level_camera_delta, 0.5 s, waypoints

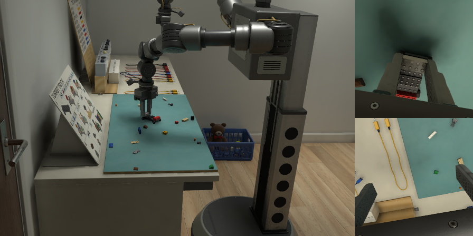R -54 344 1995, 0 100 0, 12 0 -99, 110. L -117 625 1650, 0 100 0, 61 0 80, 31. Base. Camera 668, 2 36 93, 100 -4 0

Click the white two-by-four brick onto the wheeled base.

R500500500500500500500 L502506502500501500469 B500500500
